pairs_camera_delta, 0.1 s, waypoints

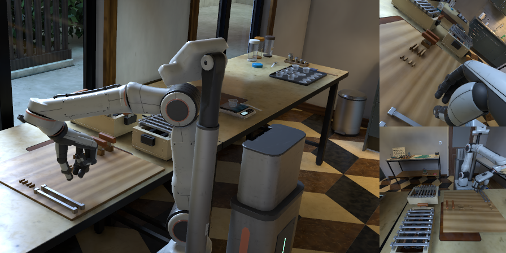R -381 153 1627, -7 92 39, 58 -29 77, 15, tips 21 48 177, 34 85 179, 9 84 178, -14 57 94, -30 55 84. Base. Camera 867, 8 -92 -38

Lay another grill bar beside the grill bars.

position x=-28 y=+31 z=-28 rotation rx=-0.7 ry=-0.3 rz=+0.1 grip=-1 thumb thumb_x=+0 thumb_y=+0 thumb_z=+0 index index_x=+0 index_y=+0 index_z=+0 middle middle_x=+0 middle_y=+0 middle_z=+0 ring ring_x=+0 ring_y=+0 ring_z=+0 little little_x=+0 little_y=+0 little_z=+0 | base forward=+0 left=+0 turn_left=+0.0
